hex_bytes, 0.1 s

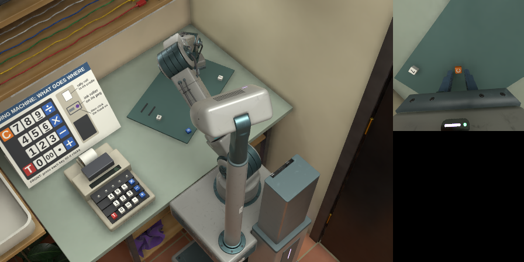R -68 1625 1370, 0 100 0, -93 0 -36, 28. Base. Camera 1674, -2 82 57, 100 3 0

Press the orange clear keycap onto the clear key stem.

800800800800800800BE8800800800
